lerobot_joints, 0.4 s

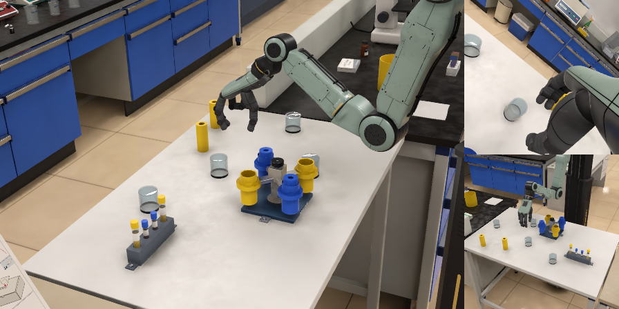R joints -12 10 113 8 -88 -11, 584 159 988, -1 0 -100, 90 44 -1, 58, tips 19 18 148, 31 94 150, 8 95 150, -13 48 80. Torso joints 741. Base. Camera -667 1249 1755, 68 -58 -46, -66 -75 -3
{"j1.pos": -12.2, "j2.pos": 10.1, "j3.pos": 113.4, "j4.pos": 8.4, "j5.pos": -88.1, "j6.pos": -11.5, "grip.pos": 50, "thumb_x.pos": 18.9, "thumb_y.pos": 17.7, "thumb_z.pos": 148.2, "index_x.pos": 30.9, "index_y.pos": 94.5, "index_z.pos": 150.1, "middle_x.pos": 7.9, "middle_y.pos": 94.7, "middle_z.pos": 149.5, "ring_x.pos": -13.3, "ring_y.pos": 48.4, "ring_z.pos": 79.7, "t1.pos": 741.2, "forward.pos": 0.0, "left.pos": 0.0, "turn_left.pos": 0.0}

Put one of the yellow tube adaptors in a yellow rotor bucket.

{"j1.pos": -9.6, "j2.pos": 21.7, "j3.pos": 95.2, "j4.pos": 8.2, "j5.pos": -81.0, "j6.pos": -12.2, "grip.pos": 51, "thumb_x.pos": 18.9, "thumb_y.pos": 17.8, "thumb_z.pos": 148.2, "index_x.pos": 30.4, "index_y.pos": 94.4, "index_z.pos": 150.1, "middle_x.pos": 7.8, "middle_y.pos": 95.3, "middle_z.pos": 149.4, "ring_x.pos": -13.3, "ring_y.pos": 48.4, "ring_z.pos": 79.9, "t1.pos": 741.2, "forward.pos": 0.0, "left.pos": 0.0, "turn_left.pos": 0.0}
